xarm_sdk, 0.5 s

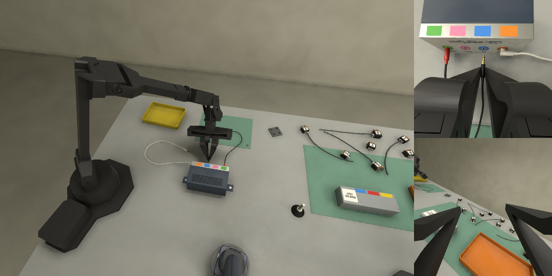R 297 -551 203, 78 63 -3, 60 -73 33, 66. L 291 170 32, -46 -17 -87, -18 98 -9, 6. Camera -90 28 659, 57 23 -79, 37 -93 0
right.set_servo_cartesian([297.2, -550.6, 203.3, 95.0, -70.4, 124.2])
right.set_gripper_position(850)
left.set_servo_cartesian([291.3, 170.4, 32.0, -174.0, -29.0, -172.2])
left.set_gripper_position(71)

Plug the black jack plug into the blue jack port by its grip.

right.set_servo_cartesian([297.3, -550.5, 203.2, 95.1, -70.4, 124.0])
left.set_servo_cartesian([280.3, 167.7, 32.8, -174.0, -29.0, -172.3])
left.set_gripper_position(0)
